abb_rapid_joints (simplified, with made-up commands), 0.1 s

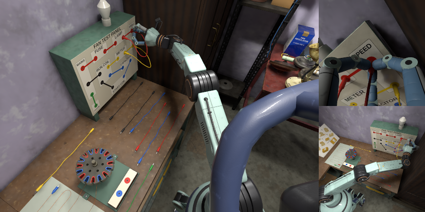R joints 51 55 45 -70 -55 -131, 667 -521 365, 100 1 3, 3 -36 -93, 6, tips 0 -11 131, 9 5 131, -10 7 132. Torso joints 265. Base. Camera 141 236 852, 26 -58 -77, -88 -46 5
MoveAbsJ [50.8,55.2,44.5,-70.2,-54.9,-130.7], v10, fine, tool0;
g_MoveTo 5.8;
Set_thumb [0.0,-10.9,131.0];
Set_index [8.6,4.9,131.2];
Set_middle [-9.7,6.8,132.0];
Set_torso [265.3];
Set_base [0.0,0.0,0.0];

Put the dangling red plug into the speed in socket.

MoveAbsJ [49.9,57.5,39.9,-71.4,-53.3,-128.3], v200, fine, tool0;
g_MoveTo 8.4;
Set_thumb [0.0,5.8,118.3];
Set_index [-13.4,-7.6,109.8];
Set_middle [14.4,-8.3,107.7];
Set_base [0.2,0.0,0.0];
